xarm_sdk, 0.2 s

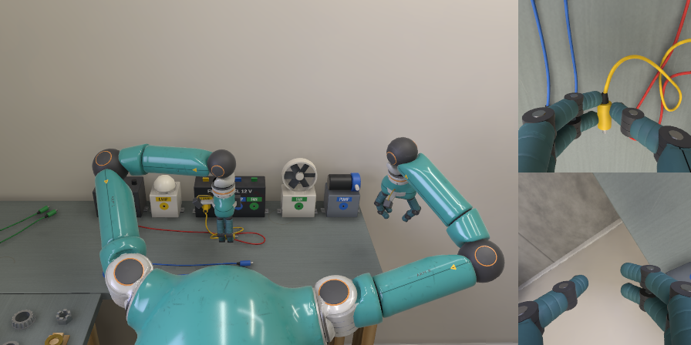R 471 -388 138, 28 -11 -95, 38 92 1, 32, tips 0 -25 145, 12 24 147, -12 24 146. L 384 67 75, 7 -2 -100, 99 13 7, 7, tips 0 13 145, 12 -10 146, -12 -12 146. Base. Camera -678 -172 905, 86 12 -50, 15 -99 1
right.set_servo_cartesian([470.5, -388.2, 137.8, 179.7, 17.5, 157.4])
right.set_gripper_position(216)
right.move_thumb(0.0, -25.2, 145.4)
right.move_index(11.5, 23.9, 146.5)
right.move_middle(-11.5, 23.9, 146.3)
left.set_servo_cartesian([383.5, 67.0, 75.2, 175.9, 1.9, 97.4])
left.set_gripper_position(49)
left.move_thumb(0.0, 13.1, 144.7)
left.move_index(11.5, -10.2, 146.3)
left.move_middle(-11.5, -12.4, 146.2)
base.move(0.0, 0.0, 0.0)

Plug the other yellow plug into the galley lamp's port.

right.set_servo_cartesian([470.9, -388.3, 137.7, 179.7, 17.5, 157.4])
right.set_gripper_position(217)
right.move_thumb(0.0, -25.9, 145.8)
right.move_index(11.5, 25.1, 146.8)
right.move_middle(-11.5, 23.9, 146.1)
left.set_servo_cartesian([394.6, 112.4, 79.2, 177.3, 1.2, 116.5])
left.set_gripper_position(0)
left.move_thumb(0.0, -0.8, 137.9)
left.move_index(11.5, 1.7, 141.4)
left.move_middle(-11.5, -0.4, 141.2)
base.move(0.1, 0.0, 0.0)
